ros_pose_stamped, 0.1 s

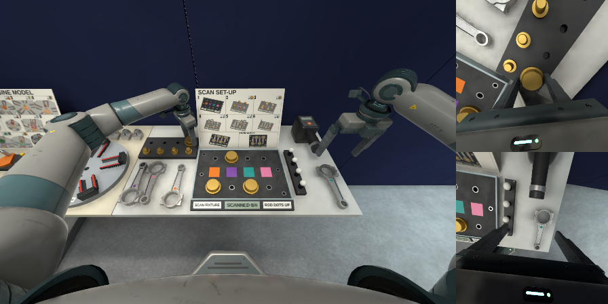R 505 -418 154, 0 0 -100, 0 -100 0, 128. L 701 200 25, 0 0 -100, 77 64 0, 67. Base. Head 0 50. Camera 133 -1 601, 64 0 -77, 0 -100 0
right_pose: {position: {x: 0.5048, y: -0.4176, z: 0.1539}, orientation: {x: -1.000, y: 0.000, z: 0.001, w: 0.001}}
right_gripper: {position: 0.1280}
left_pose: {position: {x: 0.7008, y: 0.1996, z: 0.0246}, orientation: {x: 0.423, y: 0.906, z: 0.000, w: 0.000}}
left_gripper: {position: 0.0672}
base: {forward: 0.0000, left: 0.0000, turn_left: 0.000}
head: {pan: 0.001, tilt: 0.871}

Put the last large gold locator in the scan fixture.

right_pose: {position: {x: 0.5049, y: -0.4176, z: 0.1539}, orientation: {x: -1.000, y: 0.000, z: 0.001, w: 0.001}}
left_pose: {position: {x: 0.7008, y: 0.1998, z: 0.0238}, orientation: {x: 0.423, y: 0.906, z: 0.001, w: 0.000}}
left_gripper: {position: 0.0272}
base: {forward: 0.0000, left: 0.0001, turn_left: 0.000}
head: {pan: -0.001, tilt: 0.872}
